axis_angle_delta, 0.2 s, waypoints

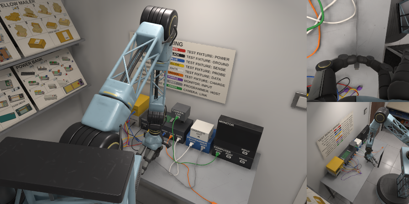R 526 -105 44, -9 4 -100, -87 49 10, 0, tips 0 -14 158, 30 124 157, 0 6 161, -30 123 158. Base. Camera -403 -237 975, 85 12 -52, 15 -99 2

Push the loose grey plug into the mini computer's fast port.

thumb: 0.0 1.2 -0.7; index: 0.0 0.0 0.0; middle: 0.0 -1.9 -1.3; ring: 0.0 0.3 -0.2
